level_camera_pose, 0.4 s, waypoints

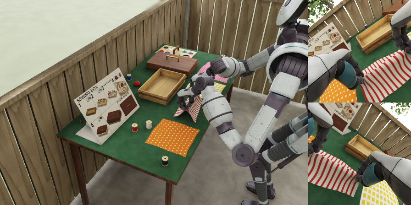R 294 1078 1634, 1 100 1, -89 0 46, 0, tips 26 55 152, 30 73 153, 10 62 155. L 196 1078 1465, 0 100 1, 89 1 -46, 0, tips 21 -42 152, 30 -57 153, 10 -56 152. Base. Camera 1158, 0 58 81, 100 -1 0
R574770659501600501411500546000t500500500i500500500m500500500 L549770616500600501589501454000t500500500i500500500m500500500 B500500500

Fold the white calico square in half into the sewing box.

R573765660500600500411500546000t500534483i499483494m497486492 L548765618500600500589500454000t505465486i499521489m497506495
